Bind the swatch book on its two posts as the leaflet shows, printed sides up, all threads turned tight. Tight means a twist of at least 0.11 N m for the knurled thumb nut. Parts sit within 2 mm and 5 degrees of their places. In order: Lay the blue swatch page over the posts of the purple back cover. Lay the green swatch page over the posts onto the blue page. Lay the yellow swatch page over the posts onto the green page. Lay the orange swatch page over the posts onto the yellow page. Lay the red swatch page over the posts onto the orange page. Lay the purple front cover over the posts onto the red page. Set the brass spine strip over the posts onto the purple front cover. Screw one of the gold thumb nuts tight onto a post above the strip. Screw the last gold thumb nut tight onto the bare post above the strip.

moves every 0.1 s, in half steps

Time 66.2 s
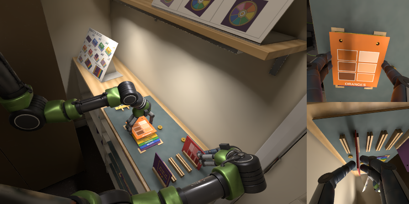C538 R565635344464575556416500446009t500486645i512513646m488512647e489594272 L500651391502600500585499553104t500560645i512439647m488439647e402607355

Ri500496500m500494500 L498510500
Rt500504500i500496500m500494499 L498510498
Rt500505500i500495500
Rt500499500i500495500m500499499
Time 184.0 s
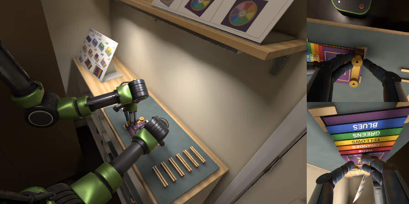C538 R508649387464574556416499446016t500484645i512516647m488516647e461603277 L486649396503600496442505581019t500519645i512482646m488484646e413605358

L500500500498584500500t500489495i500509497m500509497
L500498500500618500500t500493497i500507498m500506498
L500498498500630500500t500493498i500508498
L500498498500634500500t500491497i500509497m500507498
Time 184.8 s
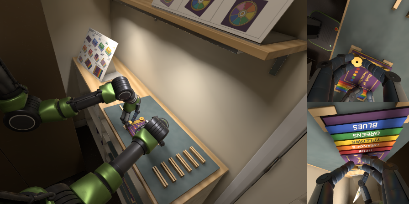C538 R507649387464574556416499446016t500484645i512516647m488516647e461603277 L486649396495600496569506572015t500517644i512483646m488486646e398607354

L498498502t500501500i500499500m500499500
L498498502500516498500t500502500i500498500m500498500
Lt500502500i500498500
hold
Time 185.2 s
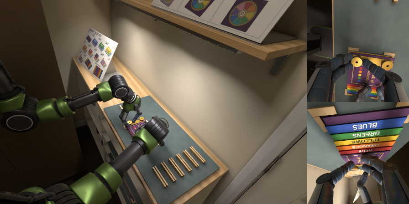C538 R507649387464574556416499446015t500484645i512516647m488516647e461603277 L486649396496600497582505557020t500519644i512481646m488483646e396607354

L498500500
Lt500499500m500501499
L498500500500492500500
L498500498502456498500
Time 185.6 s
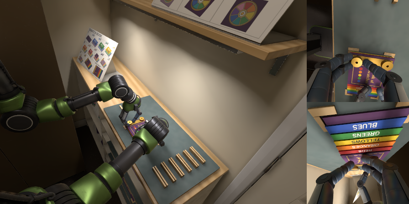C538 R507649387464574556416499446015t500484645i512516647m488516647e461603277 L486649396496600497582505558021t500519644i512480646m488482646e396607353

L498500498502412498500
L498500498504382497500
L498500498504370497500
L500498498504368499500
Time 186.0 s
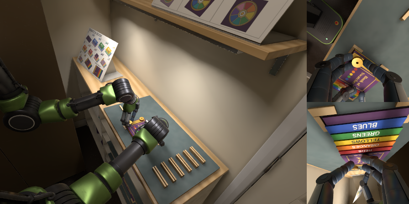C538 R507649387464574556416499446015t500484645i512516647m488516647e461603277 L486650396498600496544504590021t500519644i512480646m488482646e400607354

Ri500504501 L498498498504368499500t500499499
L500498500504368501500
L500498498504376501500t500502501i500503500m500500501
L500498498504412501500t500495499i500505499m500504500
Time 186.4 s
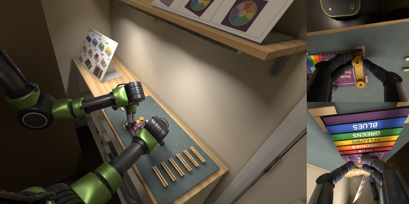C538 R507649387464574556416499446016t500484645i512516646m488516647e461603277 L486650396501600499457502590021t500519644i512481646m488483646e410605357

L500498498502462502500t500485495i500512496m500511497
Ri500503502 L500498500500530502500t500478490i500516493m500516493
L500498498498586502500t500482492i500513495m500512495
L500498498500620500500t500484494m500510496
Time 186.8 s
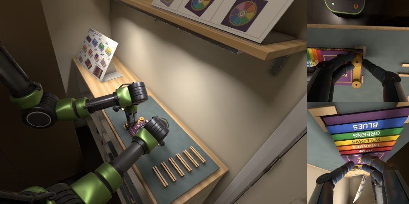C538 R508649387464574556416499446016t500484645i512517646m488516647e461603277 L486650396500600499459501591014t500516644i512484645m488486645e411605357

L500498498500632500500t500487495i500511496m500508497
L500498498502634498500t500487496i500511497
Ri500503502 L500498498502634498500t500488496i500510497m500507498
L498498498502634498500t500489496i500509497m500506498
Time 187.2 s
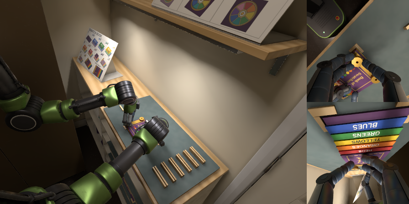C538 R507649387464574556416499446016t500484645i512516646m488516647e461603277 L486650396499600499536501593015t500517644i512484646m488486645e399607354

L498498498501628496500t500492497i500507498m500504499
L500498500501590496500t500497499i500502499m500502499
L500498500501540496500t500501500i500499500m500499500
L498498500502472498500t500502500i500498500m500498500
